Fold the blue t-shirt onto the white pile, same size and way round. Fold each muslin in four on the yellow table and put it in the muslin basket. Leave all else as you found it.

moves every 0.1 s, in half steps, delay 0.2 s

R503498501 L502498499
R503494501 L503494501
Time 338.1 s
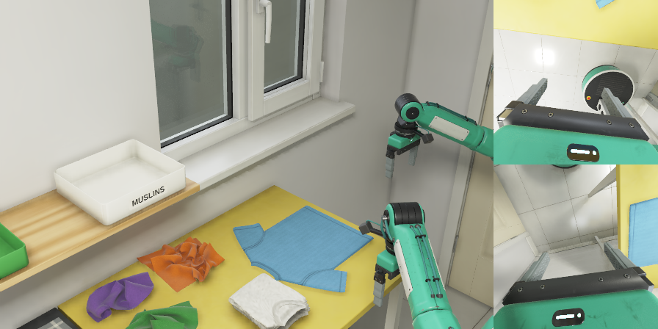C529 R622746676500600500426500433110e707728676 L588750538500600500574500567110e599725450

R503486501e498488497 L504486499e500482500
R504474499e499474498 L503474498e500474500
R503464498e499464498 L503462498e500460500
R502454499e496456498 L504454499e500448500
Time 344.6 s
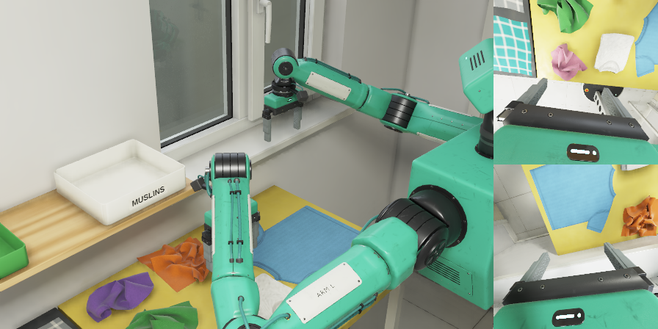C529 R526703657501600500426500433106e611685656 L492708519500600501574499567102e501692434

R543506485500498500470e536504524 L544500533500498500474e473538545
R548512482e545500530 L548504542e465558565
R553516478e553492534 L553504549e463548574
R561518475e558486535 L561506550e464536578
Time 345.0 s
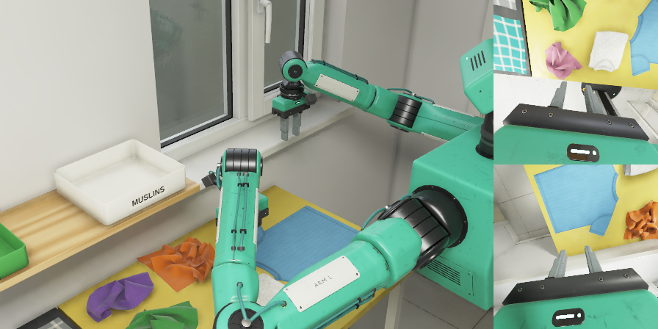C529 R532705654501600500426501433036e617686660 L499708524500600500574499567035e498687438

R565520475498498501500e563482535 L566510554501500502500e465526580
R567524474e563478532 L568514557e467520583
R568528472e564474529 L570518559500498500500e468508585
R568532472e563472525 L570524559e471494585
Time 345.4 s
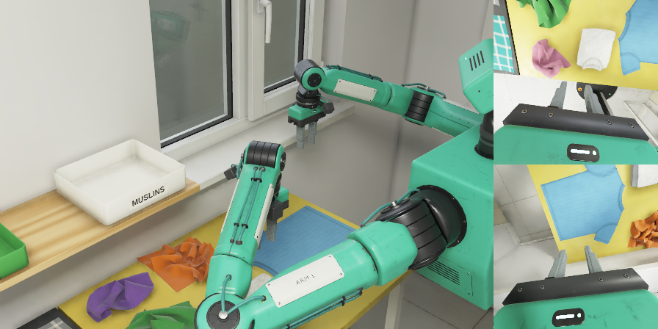C529 R544709649500600501426501432036e630684668 L511710535500600500574500568035e490695454

R568536472499498498500e561480521 L570528559e474488586
R567538474e555500516 L568532557502498499500e479482582
R565542475498498501500 L568538557e483478585
R562546477498498501500 L565540555e487474584
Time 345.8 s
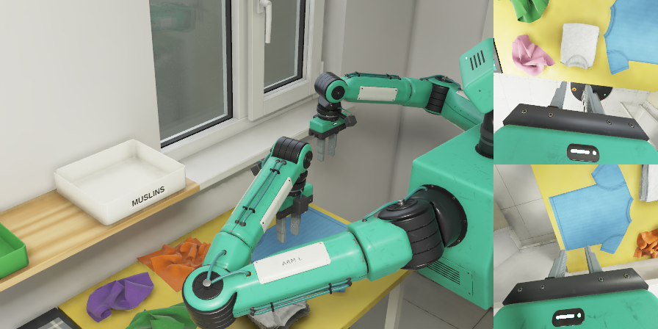C529 R559717643500600501427501432036e645678673 L525716548499600500573501569035e484695473

R557550478 L562544552502498499500e491478579
R551550479499498498500 L558546550e501504582
R547550480 L554550548502498499500e507528580
R544552482500498500500 L551554543
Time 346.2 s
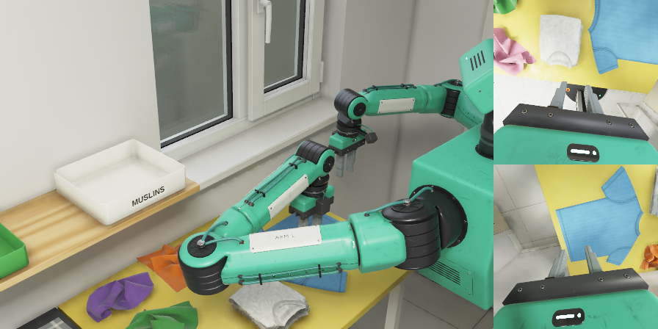C529 R572727638500600500428500431036e656684676 L540725561499600500572501570035e481689492

R539554486 L547554540
R533554485500498500500 L544552535
R528552488 L539552532500498500500
R522552490500498500500 L534552528
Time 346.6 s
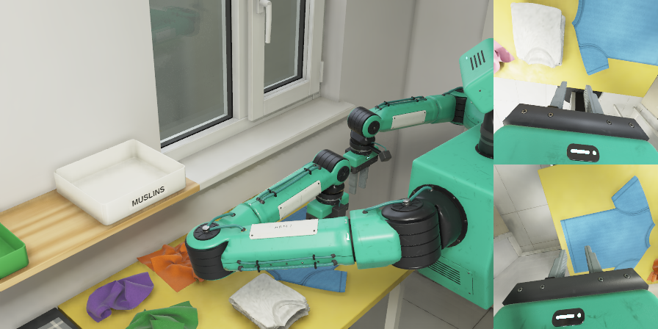C529 R581739634500600500429500430036e664690676 L551737570500600500571500570035e483697509

R519550492500498500500 L529550524
R514550493 L525550519502498499500
R511550495e512536492 L521548517
R509548496 L517550515
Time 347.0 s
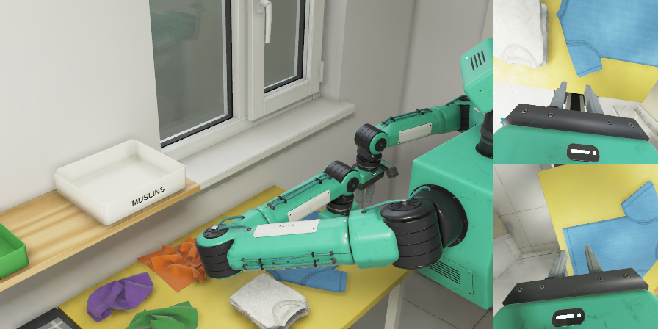C529 R586751632500600500430500429036e668696675 L558749577500600499570501571035e487705519

R509548496 L516554513
R507544495 L511552509
R503542498 L509548506
R503534498 L508540504e508514504
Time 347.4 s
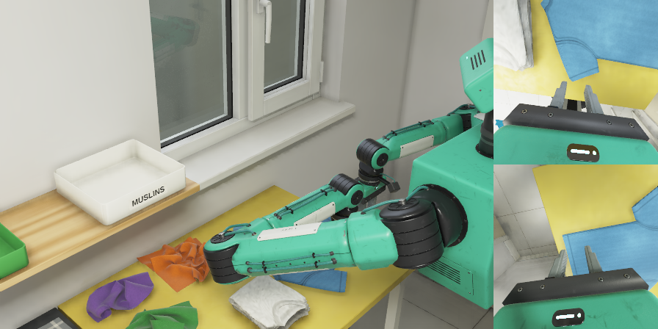C529 R588762631500600500430500429036e671703674 L562761581500600499570500572035e491712522

R502528499 L507534503
R501518497 L504520502501500502500
R501506497
hold
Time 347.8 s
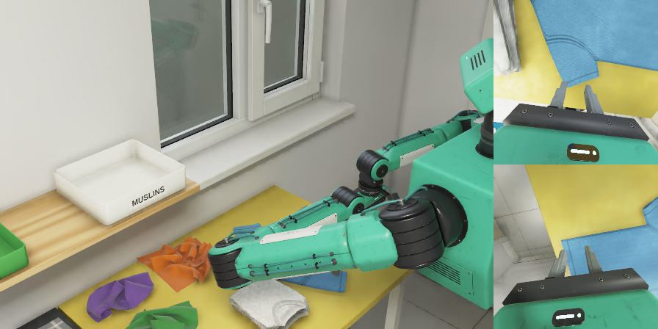C529 R589770631500600500430500429036e671707672 L564770583500600499570500572035e493716523

hold
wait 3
R501496497 L501498497
hold
hold
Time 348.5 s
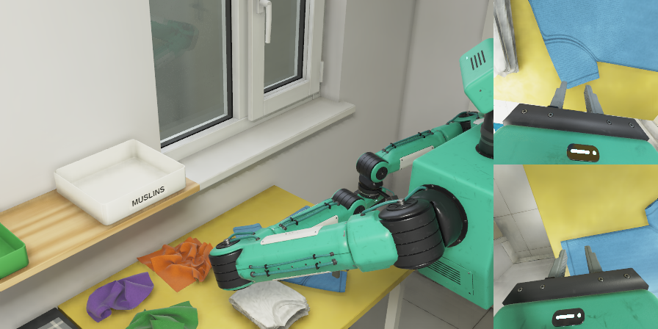C529 R589771631500600500430500429036e671707672 L564771583500600500570500572035e493717523

hold
R502504499 L501502497
R502508499 L501508497
R501514497 L502516499
R501518497 L502518499
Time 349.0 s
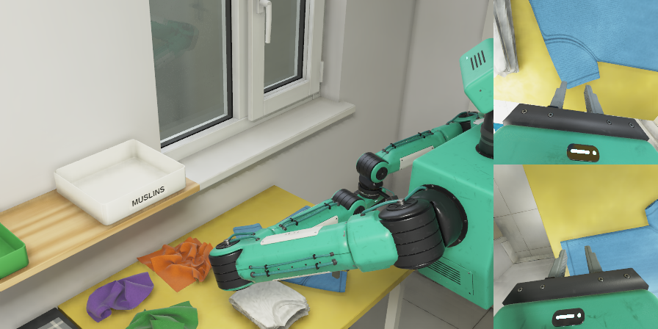C529 R589772631500600500430500429036e671707672 L564772582500600500570500572035e493717523

R502520499 L501520497
R502522499 L501522497
R501520497 L501522497
R499518498 L500518500
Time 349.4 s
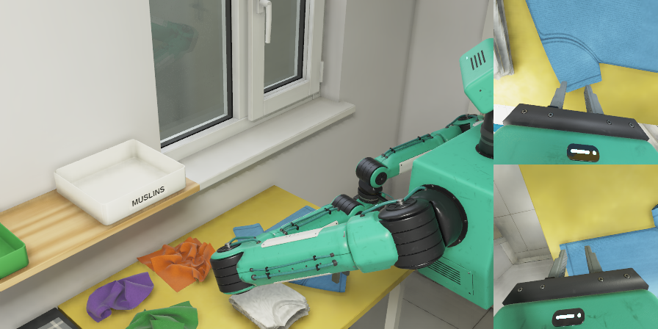C529 R589776631500600500430500429036e671709671 L564776582500600500570500572035e494719522

R500514500 L500514500
R502512499 L502510499
Re498496501 L501506497
hold
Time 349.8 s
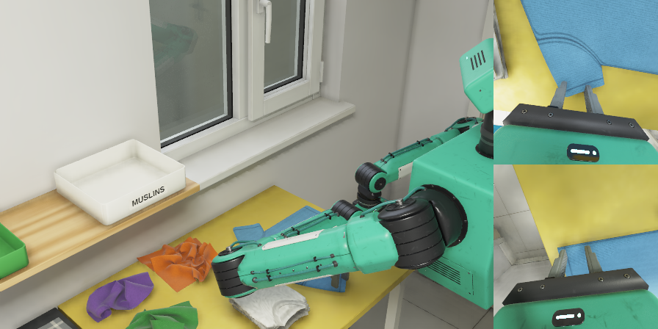C529 R589780631500600500430500428036e671711671 L564780583500600500570500572035e495721521

hold
hold
R502500499 L502500499
R502502499 L502502499
L502502499
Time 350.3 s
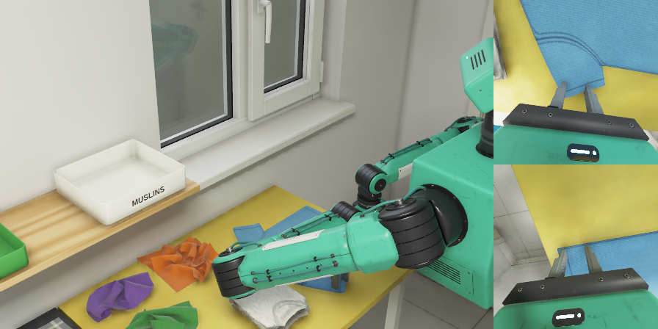C529 R589781631500600500430500429036e671711671 L564781582500600500570500572035e495721521

R501500497
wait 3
R500500500 L501502497
R500502500 L501504497
R501502497
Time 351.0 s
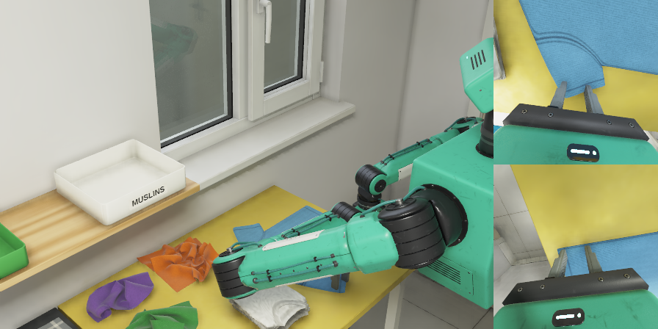C529 R589782631500600500430500429036e671711671 L564781583500600500570500572035e495721521

L502504499
hold
hold
R502502499
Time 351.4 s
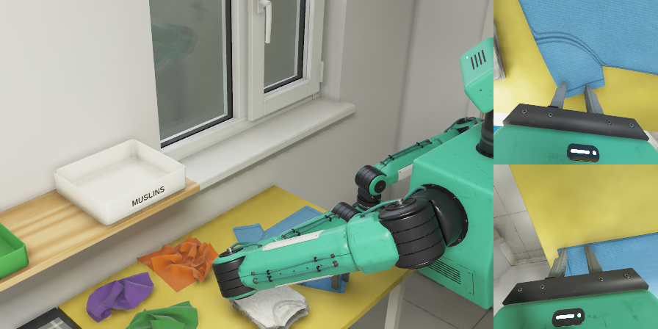C529 R589782631500600500430500429036e671711671 L564781583500600500570500572035e495722521

L501504497
R500502500
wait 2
R502502499500500500493 L501504497500500500493
hold
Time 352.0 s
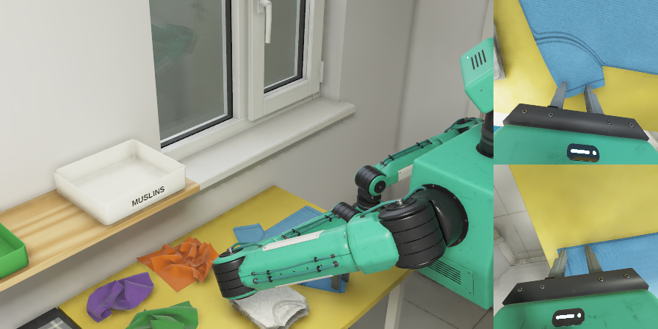C529 R589782631500600500430500429036e671711671 L564781583500600500570500572035e495722521

L501504497500500500493
R502502499500500500493 L501504497500500500493
L501504497498500501493
R502502499500500500493 L499504498498500501493
